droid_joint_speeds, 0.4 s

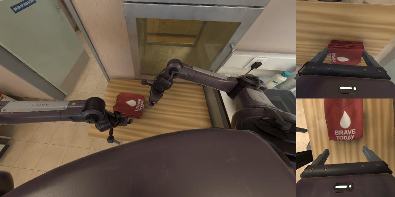R joints 53 50 -66 113 -73 -19 -105, 435 -109 179, 14 32 -94, 92 -40 0, 110. L joints 87 38 -117 130 -57 -40 149, 358 82 156, 34 -15 -93, 40 92 0, 110. Torso joints 786. Base. Camera 121 -18 741, 50 -13 -86, -26 -97 0

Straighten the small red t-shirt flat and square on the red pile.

[0.04, 0.05, 0.05, 0.07, -0.02, 0.08, 0.04, 0.00, 0.00, 0.00, 0.00, 0.00, 0.00, 0.00, 0.00, 0.00, 0.000, 0.000, 0.000, 0.000]
